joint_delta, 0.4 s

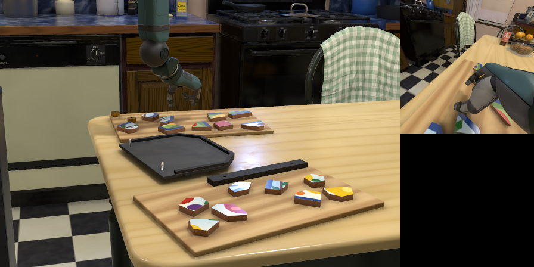R joints -51 89 90 -45 44, 374 446 804, -15 48 -86, 95 30 0, 34, tips 15 13 124, 15 80 125, 6 44 74. Torso joints 877. Base. Camera 409 -1138 1198, 1 96 -29, 100 0 2

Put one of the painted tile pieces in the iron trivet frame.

R500489565438517501t500500500i500500500m500500501 B500500500
